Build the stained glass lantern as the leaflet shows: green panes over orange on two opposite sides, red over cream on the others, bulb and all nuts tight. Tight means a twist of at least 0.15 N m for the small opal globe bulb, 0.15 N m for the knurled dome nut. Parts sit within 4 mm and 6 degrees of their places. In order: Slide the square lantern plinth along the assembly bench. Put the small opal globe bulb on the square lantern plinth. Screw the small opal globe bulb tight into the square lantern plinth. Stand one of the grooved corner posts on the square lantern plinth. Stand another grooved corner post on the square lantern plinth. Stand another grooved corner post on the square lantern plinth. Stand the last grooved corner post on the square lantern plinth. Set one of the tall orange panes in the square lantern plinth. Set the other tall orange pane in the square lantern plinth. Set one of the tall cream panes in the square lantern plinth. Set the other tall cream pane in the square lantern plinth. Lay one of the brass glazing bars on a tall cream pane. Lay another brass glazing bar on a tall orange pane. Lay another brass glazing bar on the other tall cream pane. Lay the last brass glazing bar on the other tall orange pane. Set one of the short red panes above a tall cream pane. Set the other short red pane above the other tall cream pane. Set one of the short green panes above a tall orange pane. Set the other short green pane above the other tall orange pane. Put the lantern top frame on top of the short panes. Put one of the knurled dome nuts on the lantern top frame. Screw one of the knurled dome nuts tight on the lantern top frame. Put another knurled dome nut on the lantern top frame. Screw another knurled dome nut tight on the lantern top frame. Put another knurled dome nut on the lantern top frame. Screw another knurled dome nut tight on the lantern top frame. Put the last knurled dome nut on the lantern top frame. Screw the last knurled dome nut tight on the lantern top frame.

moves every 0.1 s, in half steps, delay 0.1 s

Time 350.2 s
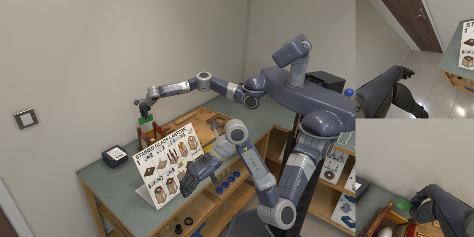C529 R438679574497600505442494581000t515539624i524552625m506553625r490543556l478541551e533621570 L511650396500600500597500526096t515512623i521394624m504394625r487393622l472396602e573661377

hold
hold
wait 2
R503506501502502499500
R503514501502504499500
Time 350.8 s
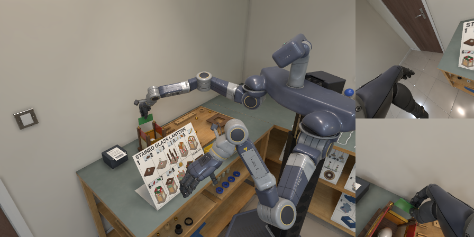C529 R438679574496600505442494581000t515539624i524552625m506553625r490543556l478541551e533621570 L511650396500600500597500526096t515512623i521394624m504394625r487393622l472396602e573661377

R503516498
R504516499
R503514501
R503512501t502510497i498494498l500501500
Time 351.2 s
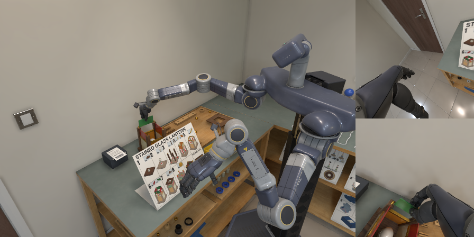C529 R438683574497600506443494582000t515539624i524552625m506553625r490543556l478541551e532623570 L511650396500600500597500526096t515512623i521394624m504394625r487393622l472396602e573661377

R503506498
hold
hold
hold
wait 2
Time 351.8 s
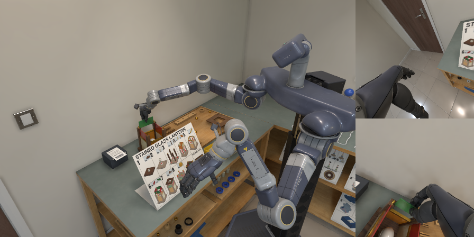C529 R438684574497600505443494582000t516539624i524552625m506553625r490543556l478542551e532624570 L511650396500600500597500526096t515512623i521394624m504394625r487393622l472396602e573661377

R504498499
hold
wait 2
R502514499
R502530499
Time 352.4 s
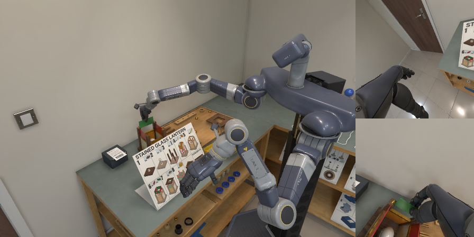C529 R439684574497600505443494582000t516539624i524552625m506553625r490543556l478542551e532624570 L511650396500600500597500526096t515512623i521394624m504394625r487393622l472396602e573661377

R504542499
R504544499e495520493
R504536499e492516491
R502522499
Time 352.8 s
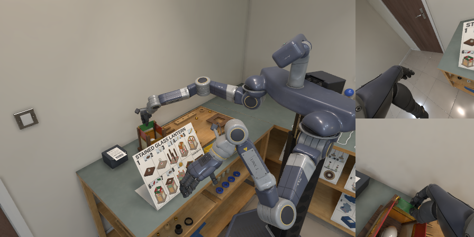C529 R439693574497600505443494582000t516539624i524552625m506553625r490543556l478542551e532629569 L511650396500600500597500526096t515512623i521394624m504394625r487393622l472396602e573662377

R502510499
hold
hold
hold
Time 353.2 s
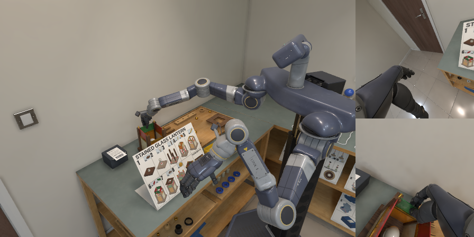C529 R439696574497600506443494582000t516539624i524552625m506553625r490543556l478542551e531630569 L511650396500600500597500526096t515512623i521394624m504394625r487393622l472396602e572662377

Rt501507497i499496498m500497498
R504498499t500502499i500499499m500499499
Rt500499500i500501500m500501500
R503494501t500498500i500502500m500502500
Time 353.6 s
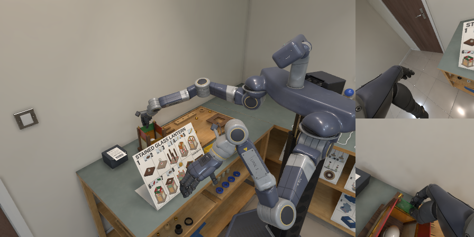C529 R439696574497600505443494582000t515538624i524553625m506553625r490543556l478542551e531630569 L511650396500600500597500526096t515512623i521394624m504394625r487393622l472396602e572662377

R502478499t500497500i500503500m500503500
R504460499t500496500i500504500m500504500
R513450501t500497500i500506500m500504500r500499501l500499501
R524452503499498498500i500506500m500505500r500497503
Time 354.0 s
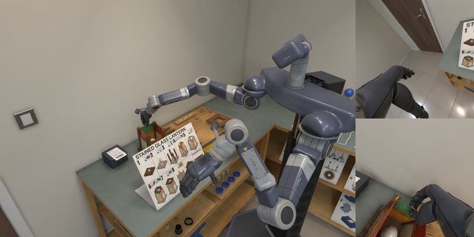C529 R439691574497600505443494582007t515534624i524557625m506557625r490543556l478542551e532628569 L511650396500600500597500526096t515512623i521394624m504394625r487393622l472396602e572662377

R546464507499496498500t500499500i500504500r500498506l501498505e535466537
R574478512499494498500r500499504l501499503
R599498517497492499500r500500503l501499506
R615514518496492498500r500500502e587484569
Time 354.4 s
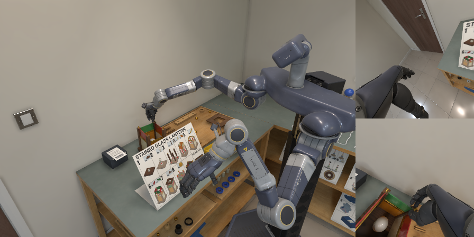C529 R451685576498600505440495580013t515533624i524561625m506561625r490540561l479540555e540621578 L511650396500600500597500526096t515512623i521394624m504394625r487393622l472396602e573661377

R621526521496492498500r500500502l500499504e595490563
R620536519496490498500r500500502e599496555
R617544518496490498500r500500502e597502545
R615550518498492497500r500500502e593510536
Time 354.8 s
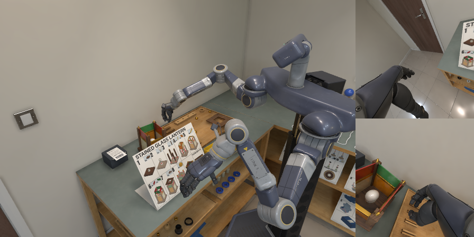C529 R477691581498600502435497576013t515533624i524561625m506561625r490540564l478539559e561619593 L511650396500600500597500526096t515512623i521394624m504394625r487393622l472396602e573661377

R611560516498492497500r500500502e587518527
R602566514496492498500t500499500e585524521
R583568511496494498500e565532513
R559566508499496498500e542536508
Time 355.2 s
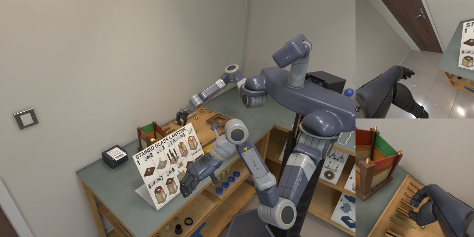C529 R500705586500600500430500572014t515533624i524561625m506561625r490540566l478539559e582622600 L511650396500600500597500526096t515512623i521394624m504394625r487393622l472396602e573661377

R532554504e521530505
R514538500500498500500
R506520501
hold
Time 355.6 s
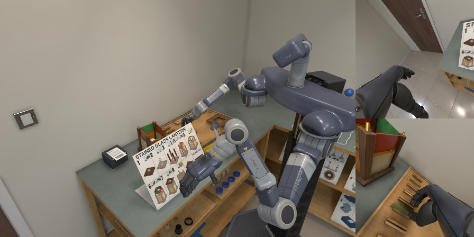C529 R506716586500600500429500570014t515532624i524561625m506561625r490540566l478539559e588629602 L511650396500600500597500526096t515512623i521394624m504394625r487393622l472396602e573661377

hold
hold
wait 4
R502512499
R501528497
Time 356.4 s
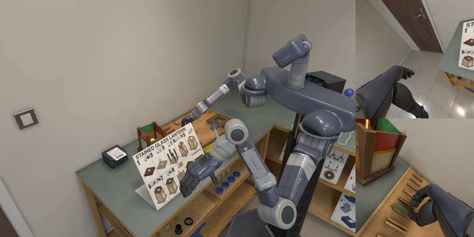C529 R506716587500600500429500570014t515532624i524561625m506561625r490540566l478539559e588630602 L511650396500600500597500526096t515512623i521394624m504394625r487393622l472396602e573661377

R501538497
R502540499t500503500i500496500m500497500
R503534501m500496500e492520498
R502522499t500503501i500495500m500496501
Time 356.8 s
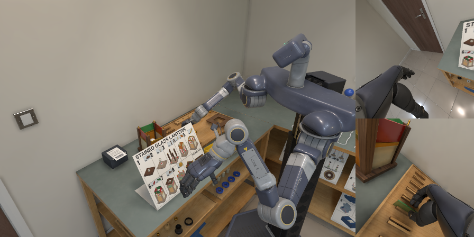C529 R506724586500600500429500570013t515533624i524561625m506561625r490540566l478539559e587636601 L511650396500600500597500526096t515512623i521394624m504394625r487393622l472396602e573661377

R502510499t500503501i500495500m500496501
Rt500504500i500495500m500496500
Rt500505500i500495500m500494500
Rt500506500i500496500m500495500
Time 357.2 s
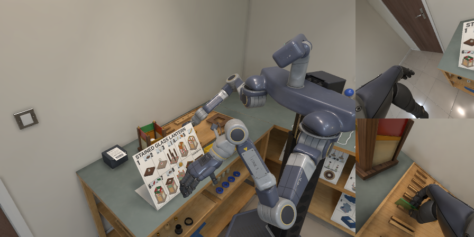C529 R506727587500600500429500570003t515537625i524554626m506555626r490540566l478539559e586638601 L511650396500600500597500526096t515512623i521394624m504394625r487393622l472396602e573661377

Rt500502499i499498499m500499499
Rt500507497i499497498m499499498r500500499l501500499
Rt501511495i498495497m499497497r500500497l501500497
Rt501512496m499496498
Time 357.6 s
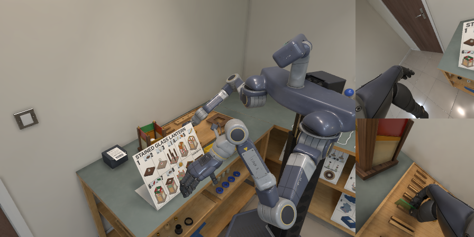C529 R506727586500600500429500570000t515538625i524553625m506553625r490540566l479539559e586638601 L511650396500600500597500526096t515512623i521394624m504394625r487393622l472396602e573661377

Rm500495498r500500497l501500497
Ri499494498r500500497l501500497
R502494499r500500497
R502478499r500500497l500500498
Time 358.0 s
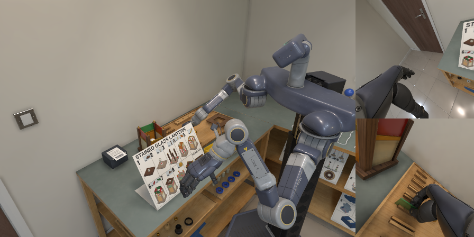C529 R506727587500600500429500570000t515539624i523553625m506553625r490540562l479539556e586638601 L511650396500600500597500526096t515512623i521394624m504394625r487393622l472396602e573661377

R502458499
R501432497r500501497l500501498
R498410497e502436499
R489394491500502500500e492424496
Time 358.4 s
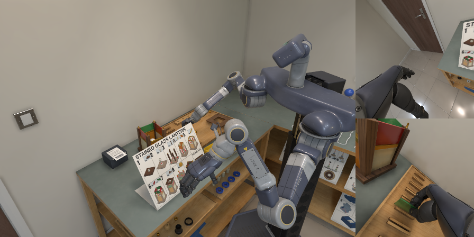C529 R505718586500600500429500570000t515539624i524553625m506553625r491540559l479539553e587632601 L511650396500600500597500526096t515512623i521394624m504394625r487393622l472396602e573661377

R476386480500504500500r499501499l500501499e479426490
R461388469500504500500e461436486
R447398459501504502500e447450483
R433410452503506501500r500501499l500501499e426472481
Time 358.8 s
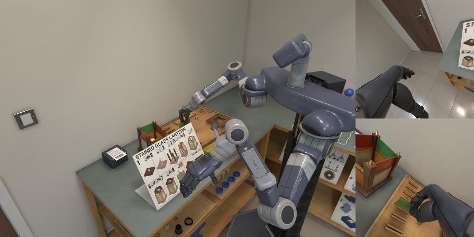C529 R500695582500600500430500572000t515539624i524553625m506553625r490541557l479541552e584616600 L511650396500600500597500526096t515512623i521394624m504394625r487393622l472396602e573661377

R422424444503508501500e409500478
R413440438501508502500
R408454435502510503500r500502499e392520460
R406468431502510503500e388522447
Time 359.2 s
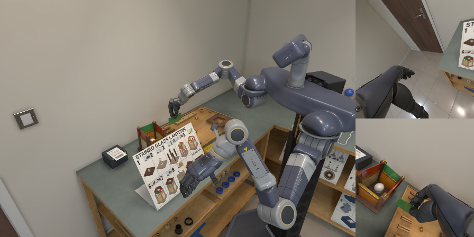C529 R483678570499600502434498575000t515539624i524553625m506553625r490542556l478542551e565613594 L511650396500600500597500526096t515512623i521394624m504394625r487393622l472396602e573662377

R409484432504510502500
R417498440504508502500
R431510450502506503500
R456518468502504503500
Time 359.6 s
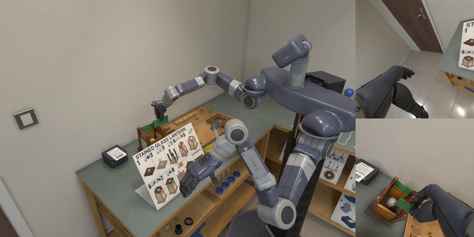C529 R463674556498600504440496580000t515539624i524553625m506553625r490543556l478542551e543618581 L511650396500600500597500526096t515512623i521394624m504394625r487393622l472396602e573661377

R477522482
R493514493e489504488
hold
hold
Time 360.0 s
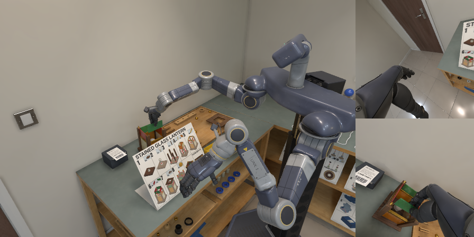C529 R456678551497600505442494581000t515539624i524553625m506553625r490543556l478542551e536620574 L511650396500600500597500526096t515512623i521394624m504394625r487393622l472396602e573662377

R502498499
hold
hold
hold
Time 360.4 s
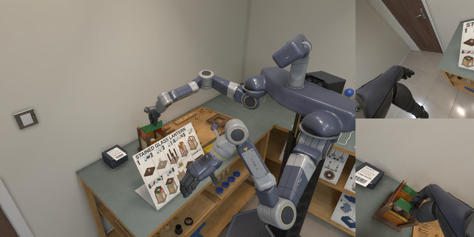C529 R456678551497600505442494581000t515539624i524553625m506553625r490543556l478542551e536620574 L511650396500600500597500526096t515512623i521394624m504394625r487393622l472396602e573661377

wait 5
R504504499497504499500
R504512499496506498500
R502516499
R502516499
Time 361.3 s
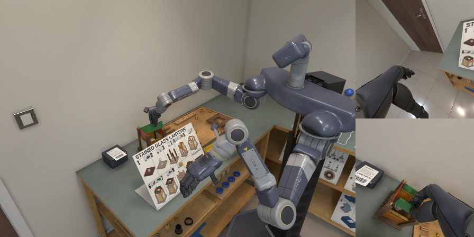C529 R456679551497600504443496582000t515539624i524553625m506553625r490543556l478542551e536621574 L511650396500600500597500526096t515512623i521394624m504394625r487393622l472396602e573661377

R502514499
R504512499
R504506499
hold
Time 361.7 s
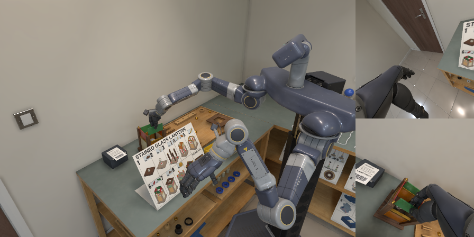C529 R456684550498600503444496583000t515539624i524553625m506553625r490543556l478542551e535623574 L511650396500600500597500526096t515512623i521394624m504394625r487393622l472396602e573661377

R502498499
hold
hold
hold
R503514501
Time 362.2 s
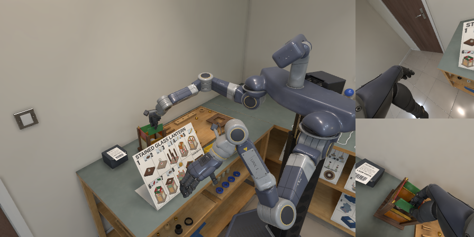C529 R456684550498600503444496583000t515539624i524553625m506553625r490543556l478542551e535624574 L511650396500600500597500526096t515512623i521394624m504394625r487393622l472396602e573661377

R503532501
R502544499
R502546499e493522493
R503536501e493516493
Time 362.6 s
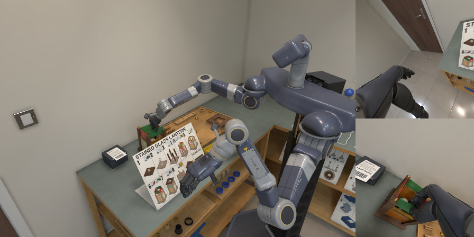C529 R456690550498600503444496583000t515539624i524553625m506553625r490543556l478542551e535627573 L511650396500600500597500526096t515512623i521394624m504394625r487393622l472396602e573661377

R503522501e498510497
R504508499
hold
hold
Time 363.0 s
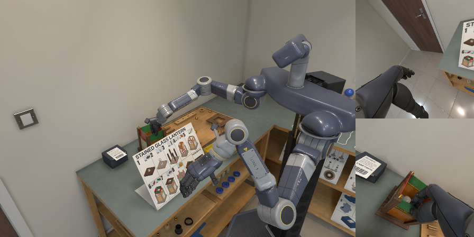C529 R456696550498600503444496583000t515539624i524553625m506553625r490543556l478542551e535629573 L511650396500600500597500526096t515512623i521394624m504394625r487393622l472396602e573662377

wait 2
R502498499t502508498i499496499m500496498
Rt501503499i500499499m500499499
R502496499t500499500i500501500m500501500
R502494499t500498500i500502500m500502500
R503480501t500497500i500503500m500503500
R503464501t500496500i500504500m500504500
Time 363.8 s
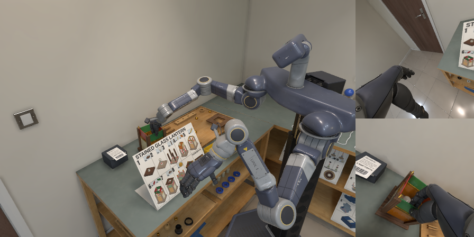C529 R456696550498600503444496583002t515537624i524554625m507555625r490543556l478542551e534629573 L511650396500600500597500526096t515512623i521394624m504394625r487393622l472396602e573661377

R503456501i500505500m500505500r500498504l500499504
R504460499l500499503
R503476498r500498507l501498505
Ri500501500r500499504l500500503
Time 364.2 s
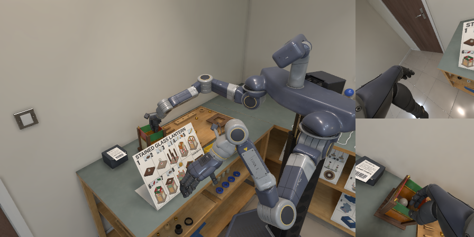C529 R456688551498600503444496583011t515534624i524559625m507560625r490542559l478541553e535626574 L511650396500600500597500526096t515512623i521394624m504394625r487393622l472396602e573661377

Rr500500504l500500503
Rr500500502l500500503
Rr500500502l500500502
Rr500500502
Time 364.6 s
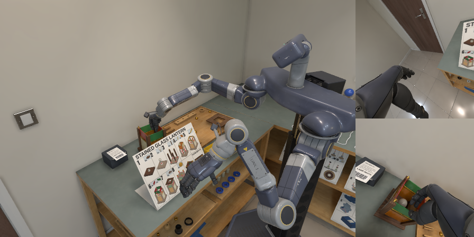C529 R456687550498600503444496583012t515534624i524560625m507561625r490541564l478540557e535625574 L511650396500600500597500526096t515512623i521394624m504394625r487393622l472396602e573661377

Rl500499501e500510500
R502498499r500499501e498540501
Re500566500
Re502576496
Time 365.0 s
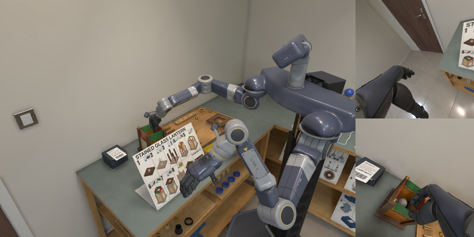C529 R456687550498600503444496583012t515534624i524560625m507561625r490541566l478539559e535629574 L511650396500600500597500526096t515512623i521394624m504394625r487393622l472396602e573662377

Rl501500500e500572490
Re501570484
Re500568478
R502498499e501566473
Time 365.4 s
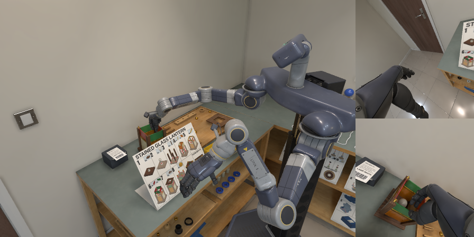C529 R456687550498600503444497583012t515534624i524560625m507561625r490540566l479539559e536645573 L511650396500600500597500526096t515512623i521394624m504394625r487393622l472396602e573662377

Re500562468
Re500558466
Re500554461
Re499544464
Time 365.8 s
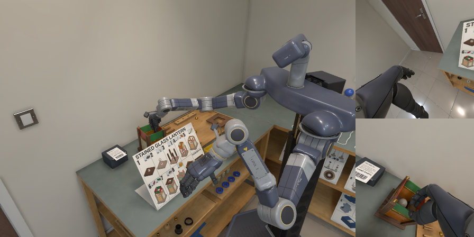C529 R456687550498600503444497583012t515534624i524560625m507561625r490540566l479539559e537659567 L511650396500600500597500526096t515512623i521394624m504394625r487393622l472396602e573661377

hold
hold
R503498501
hold
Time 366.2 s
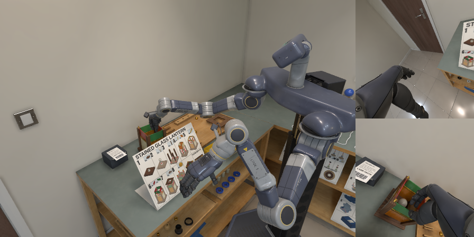C529 R456687550498600503444496583012t515534624i524560625m507561625r490540566l479539559e537664562 L511650396500600500597500526096t515512623i521394624m504394625r487393622l472396602e573661377

hold
R520496511500498500500t500492500i500508500m500507500
R540496526t500484500i500516500m500516500
R564502543500498500500t500481500i500519500m500518500
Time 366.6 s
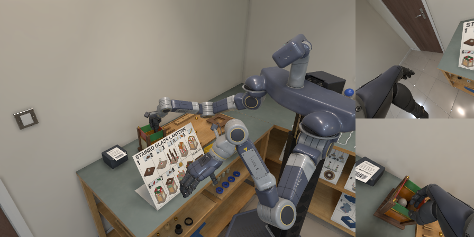C529 R457687551498600503443496582015t515532625i524562625m507562625r490540566l479539559e538665564 L511650396500600500597500526096t515512623i521394624m504394625r487393622l472396602e573661377

R584508554499496498500
R596512565499496498500
R604516569499496498500
R604520569499496498500e605546529
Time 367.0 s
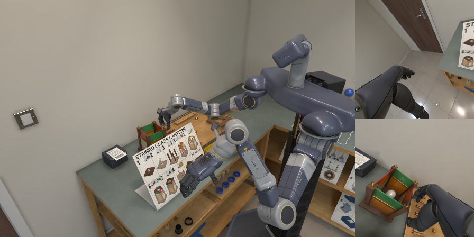C529 R471688561498600503441497581050t515515625i524580625m507579625r490540566l479539559e553674572 L511650396500600500597500526096t515512623i521394624m504394625r487393622l472396602e573661377

R604520569500496500500e609540520
R606520568499496498500e613540505
R606522568499496498500e611540489
R604524569499494498500e604544467
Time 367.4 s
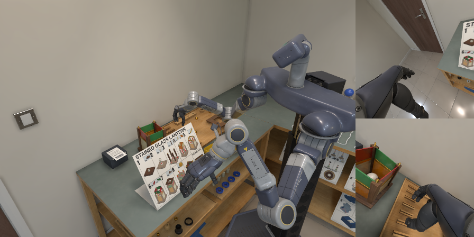C529 R496693579498600502439497579052t515513625i524580625m507580625r490540566l479539559e578684577 L511650396500600500597500526096t515512623i521394624m504394625r487393622l472396602e573661377

R604522569e581558431
R604522569500496500500e551562401
R604524569501496497500e525554395
R605526571501496497500e505540409
